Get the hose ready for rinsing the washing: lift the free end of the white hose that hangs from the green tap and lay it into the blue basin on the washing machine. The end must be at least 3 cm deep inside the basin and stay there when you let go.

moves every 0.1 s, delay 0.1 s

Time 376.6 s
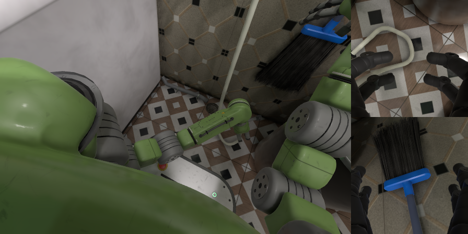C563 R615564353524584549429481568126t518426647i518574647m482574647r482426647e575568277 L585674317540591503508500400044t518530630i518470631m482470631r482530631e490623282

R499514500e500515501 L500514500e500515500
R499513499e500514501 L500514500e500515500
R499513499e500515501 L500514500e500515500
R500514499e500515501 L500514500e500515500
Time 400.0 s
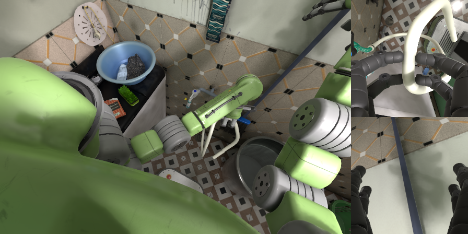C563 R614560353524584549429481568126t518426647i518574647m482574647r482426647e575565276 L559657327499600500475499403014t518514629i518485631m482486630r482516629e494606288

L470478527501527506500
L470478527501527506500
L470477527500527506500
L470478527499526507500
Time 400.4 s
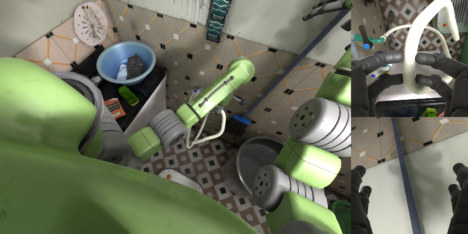C563 R614560353524584549429481568126t518426647i518574647m482574647r482426647e575565276 L547648340493600503439498421014t518514629i518485631m482486630r482516629e492602292

L470478527499526507500
L470477526499527507500
L470477526499527507500
L471478526498526507500
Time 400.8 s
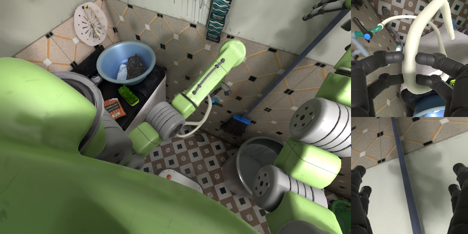C563 R614560353524584549429481568126t518426647i518574647m482574647r482426647e575565276 L534638352485599505414490451014t518514629i518485631m482486630r482516629e490598296

L471477526498526507500
R499499499 L471478526497526508500
L470478525497525508500
L471478524496525508500
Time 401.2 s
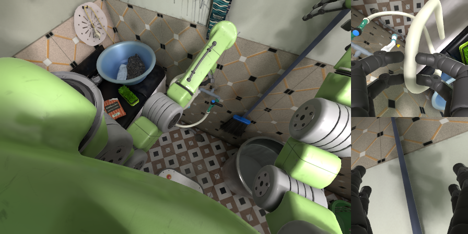C563 R614560353524584549429481568126t518426647i518574647m482574647r482426647e575565276 L522629364478597509403479488013t518514629i518485631m482486630r482516629e488592301

L472478524496526508500
L472478523496526508500
L471479522495525509500
L472479521494525509500
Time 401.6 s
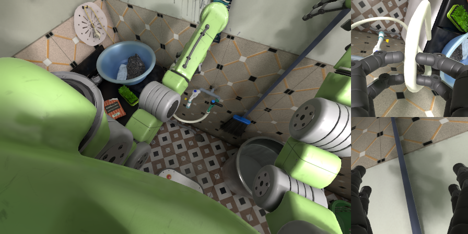C563 R614560353524584549429481568126t518426647i518574647m482574647r482426647e575565276 L509620375471595512409469526013t518514629i518485631m482486630r482516629e486586306

L473480520494525509500
L473480520494525508500
L473482520493525509500
L473483520492524509500
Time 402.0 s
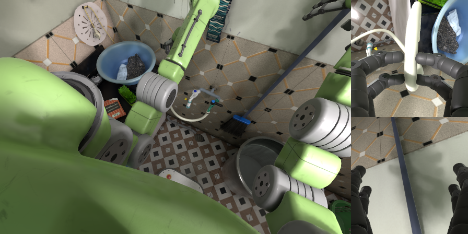C563 R614560353524584549429481568126t518426647i518574647m482574647r482426647e575565276 L497612385463592514430463560013t518514629i518485631m482486630r482516629e485582312

L473485519492524509500
L473486519492524510500e496501515
L472488519491523510500e496499514
L472489520491523510500e495499515
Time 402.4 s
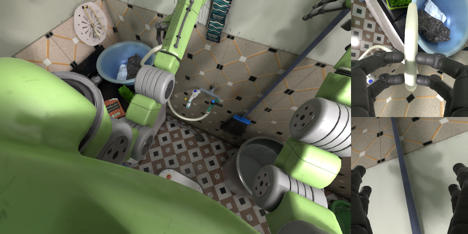C563 R614560353524584549429481568126t518426647i518574647m482574647r482426647e575565276 L487607393457589517457464583014t518514630i518485631m482486630r482516629e483581318

L471490521491523511500
L470490521490523511500e495502515
L469492522490522512500
L467494524490522513500
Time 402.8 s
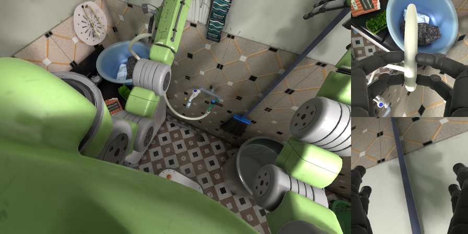C564 R614560353524584549429481568126t518426647i518574647m482574647r482426647e575564275 L472602404449584520497475597013t518514630i518485631m482486630r482516629e480581325

L465497525489521513500
L463497525490519513500
L466499523492517512500
L472499519493513510500
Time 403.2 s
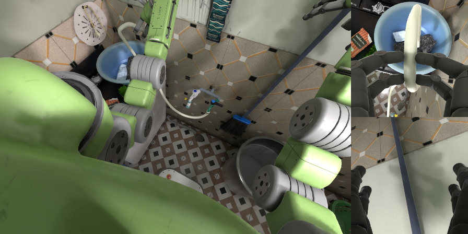C563 R614560353524584549429481568126t518426647i518574647m482574647r482426647e575564275 L457601416440577523530494595013t518514630i518485631m482486629r482516629e477584332

L484499510496508506500
L495498502
hold
L502498497501500501500
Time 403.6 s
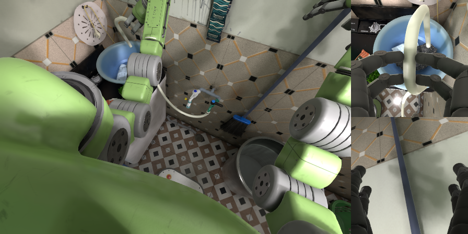C564 R614560353524584549429481568126t518426647i518574647m482574647r482426647e575564275 L449601422437573525542504591013t518514630i518485632m482486629r482516629e474584335

L501498497501500501500
hold
hold
hold
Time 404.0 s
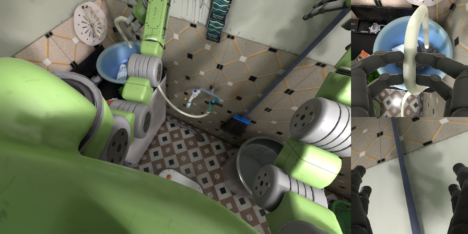C563 R614560353524584549429481568126t518426647i518574647m482574647r482426647e575564275 L449601422436573526542504591013t518514630i518485632m482486629r482516629e474585335

hold
hold
hold
hold
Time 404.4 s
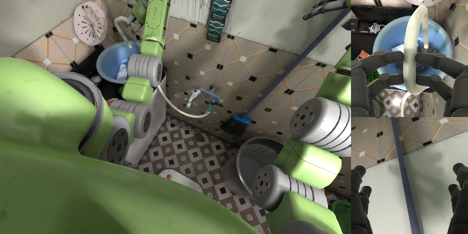C564 R614560353524584549429481568126t518426647i518574647m482574647r482426647e575564275 L449601422436573526542504591013t518514630i518485632m482486629r482516629e474585335

hold
L500512498500499501500
L499526498
L499536498499499501500
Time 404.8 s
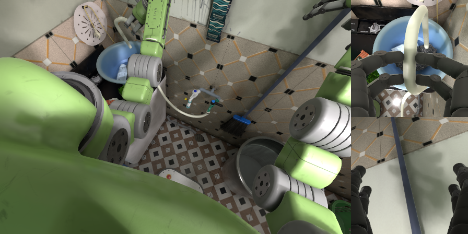C564 R614560353524584549429481568126t518426647i518574647m482574647r482426647e575564275 L449601422436573526542504591013t518514630i518485632m482486629r482516629e474586335

L498539498
L498541498500499501500
L498541498500498501500
L499540497500498501500
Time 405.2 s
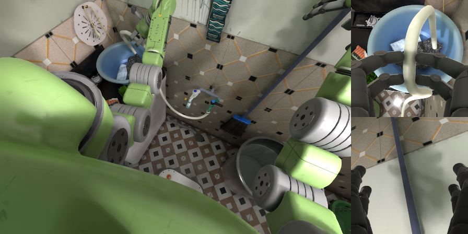C563 R614560353524584549429481568126t518426647i518574647m482574647r482426647e575564275 L448620422435572524540506592013t518514630i518485632m482486629r482516629e474593333

L500538497500499501500
L502535496501500500500i500530477
L504532495502502499500
L505527495503503499500
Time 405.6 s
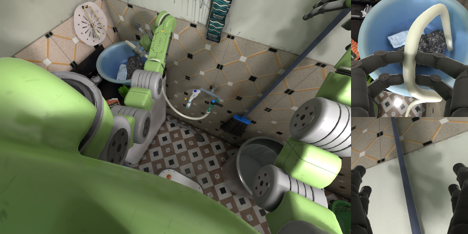C564 R614560353524584549429481568126t518426647i518574647m482574647r482426647e575564275 L449637421435572522538506592013t518515630i518485632m482486629r482516629e473599331

L505522495503503500500
L505518496503502500500
L504516496502502500500
L503514496502502500500
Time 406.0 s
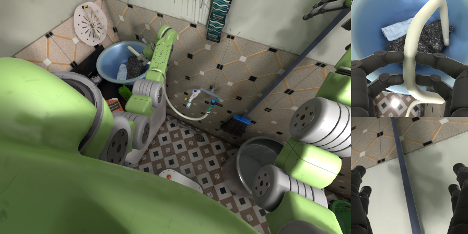C563 R614560353524584549429481568126t518426647i518574647m482574647r482426647e575564276 L451647420437573528542502591013t518514630i518485632m482486629r482516629e473606327

L503513497502502500500
L501508498
hold
L499499499
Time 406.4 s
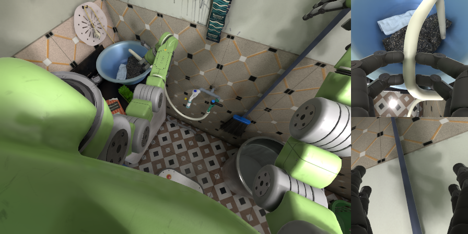C563 R614560353524584549429481568126t518426647i518574647m482574647r482426647e575564276 L452653419438572531544500590013t518514630i518485632m482486629r482516629e473609325

hold
hold
hold
hold
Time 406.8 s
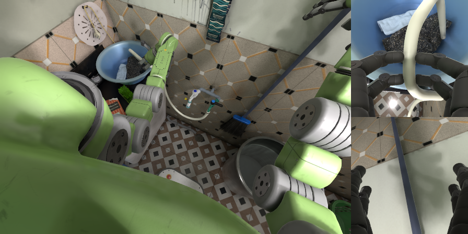C563 R614560353524584549429481568126t518426647i518574647m482574647r482426647e575564276 L452653419438572531544500590013t518514630i518485632m482486629r482516629e473609324

hold
hold
L499499499500500499500t501485490i500526480m500524484r500476485
Lt501498497i500510492m500508495r500491495
Lt500511500i500491498m500490500r500508500
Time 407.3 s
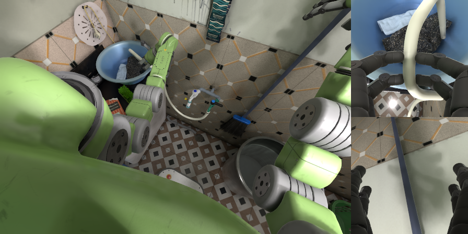C563 R614560353524584549429481568126t518426647i518574647m482574647r482426647e575564276 L452653419439573531544499590013t518515630i518485631m482486629r482516629e473609324

Lt500515502i500485499m500484501r500514501
Lt499515503i500482500m500483502r500516502
Lt500507502i500486500m500490501r500510502
Li500495500r500503500
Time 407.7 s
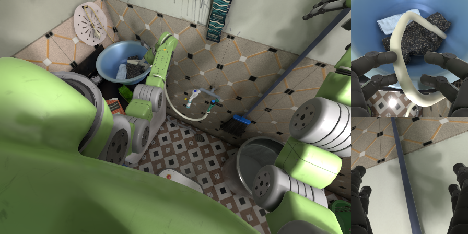C563 R614560353524584549429481568126t518426647i518574647m482574647r482426647e575564276 L452653419439573530544499590040t519529631i518473630m482473630r482527630e473609324

Li500501500r500499500
Lt500499499r500499500
Lm500501500
hold
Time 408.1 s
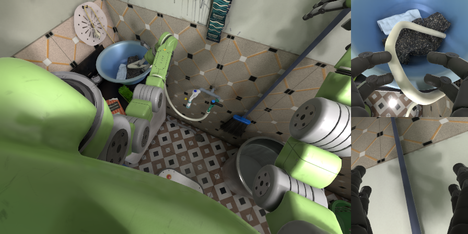C563 R614560353524584549429481568126t518426647i518574647m482574647r482426647e575564276 L452653419439573531544499590045t519530631i518469630m482468631r482530630e473609324

Lm500502500
hold
hold
L500494499
L500486499
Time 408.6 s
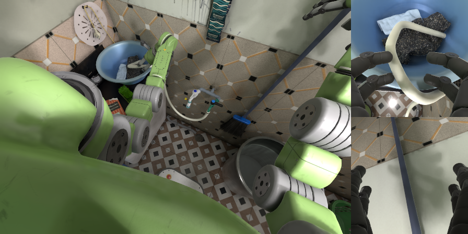C563 R614560353524584549429481568126t518426647i518574647m482574647r482426647e575564276 L452653419439573531544499590044t518530631i518470630m482469631r482530630e473609324

L501478498m500502500
L501473497m500501500
L502469495501499501500
L504464494502499503500m500499500
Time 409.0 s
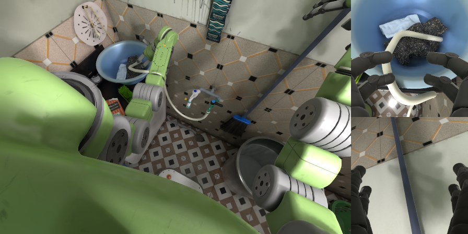C563 R614560353524584549429481568126t518426647i518574647m482574647r482426647e575564275 L452645419439573531544499590044t518530631i518470630m482471631r482530630e473607324

L507461492504499504500
L509458490506498506500
L509460488506498507500
L510464489505498506500
